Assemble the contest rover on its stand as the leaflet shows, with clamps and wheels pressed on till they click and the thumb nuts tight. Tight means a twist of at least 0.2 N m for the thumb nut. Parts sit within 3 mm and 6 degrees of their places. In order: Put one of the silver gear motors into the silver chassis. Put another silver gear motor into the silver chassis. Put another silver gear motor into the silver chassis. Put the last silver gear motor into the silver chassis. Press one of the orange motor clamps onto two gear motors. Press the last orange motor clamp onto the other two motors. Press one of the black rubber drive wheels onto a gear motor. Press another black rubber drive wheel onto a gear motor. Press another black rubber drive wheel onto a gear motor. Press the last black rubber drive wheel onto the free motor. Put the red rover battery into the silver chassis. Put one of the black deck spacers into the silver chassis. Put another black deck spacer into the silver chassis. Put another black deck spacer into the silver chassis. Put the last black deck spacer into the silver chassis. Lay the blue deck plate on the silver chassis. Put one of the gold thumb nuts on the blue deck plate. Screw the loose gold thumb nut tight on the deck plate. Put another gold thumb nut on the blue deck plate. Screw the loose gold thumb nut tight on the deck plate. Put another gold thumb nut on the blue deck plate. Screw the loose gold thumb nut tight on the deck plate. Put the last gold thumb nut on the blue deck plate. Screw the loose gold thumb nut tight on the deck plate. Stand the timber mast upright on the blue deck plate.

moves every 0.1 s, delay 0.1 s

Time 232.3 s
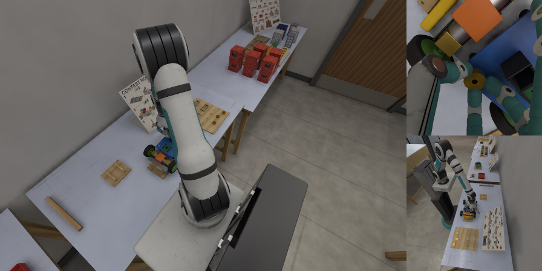C554 R454693396500600499426499432020t500483646i589471645m512515646r490515646l410471645e479550340

R501499499500540500500
R501499499500540500500
R501500499500541500500
R501499499500541500500
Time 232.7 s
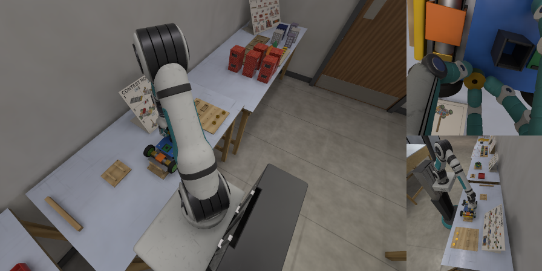C554 R454693396499600499401499487020t500483646i589471645m512515646r490515646l410471645e479550340

R501499499500540500500
R501499499500540500500
R501499499500538500500
R501499499500523500500
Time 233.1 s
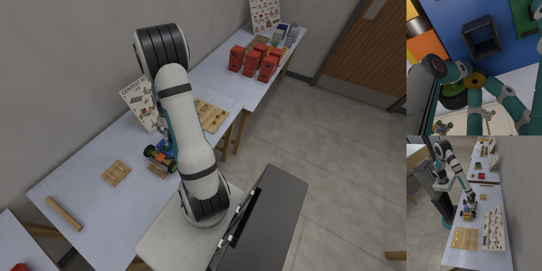C554 R454693396499600499411499546020t500483646i589471645m512515646r490515646l410471645e479549339

R501499499500508500500
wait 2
Rt500508496m494493496r504493497
Rt500503499m498498499r501498499
Rt500499500m501500500r500501500
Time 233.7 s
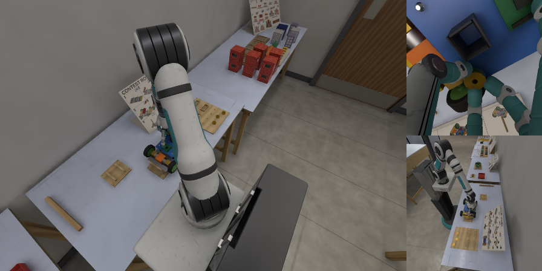C554 R454693396499600499414500552022t500482647i589471645m513516647r489516647l410471645e480549339

Rm501500500
R500500499t500499499m501500499r500501499
Rm500501499
Rt500498500i502500499m501502500r499501500l498499499
R501499499t500498500r499501500
R501498499m500501500
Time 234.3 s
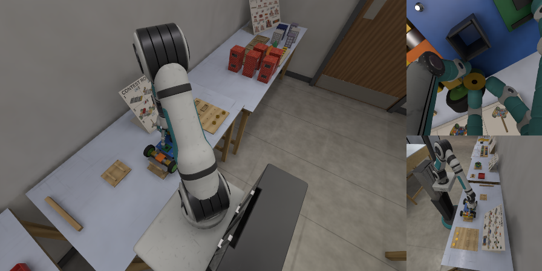C554 R454693396499600499414500552026t500480646i590471644m514517646r489517646l410471645e479549339

R501494499i509497496r499501500l491497495
R501491499i514495492l487496492
R500491499501500499500t500499500i513495492l485495489
R500493499501496499500t500500501i515495489m499500501r500499501l485495488
